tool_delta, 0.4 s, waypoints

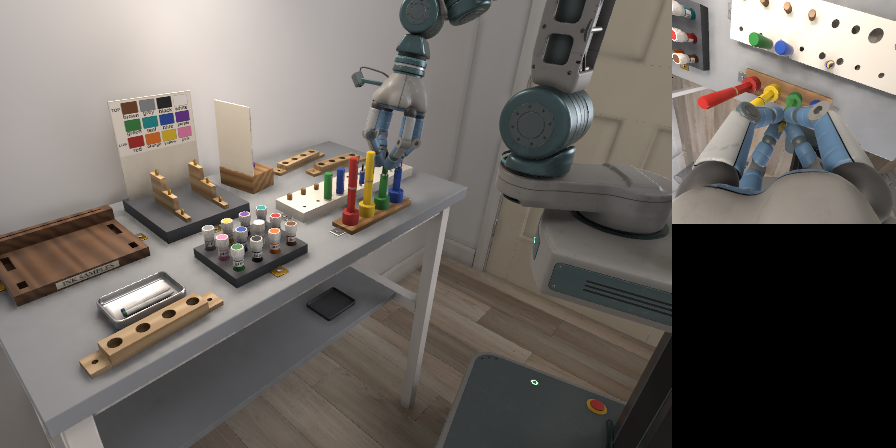R 110 294 807, -17 97 -19, 93 22 29, 7, tips 0 -13 158, 13 0 157, 0 13 157, -14 0 158. Base. Camera 408, 2 48 88, 100 -4 0

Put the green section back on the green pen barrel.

R499498493500500450514t500492499i508500500m500507500r493500499 B500500500
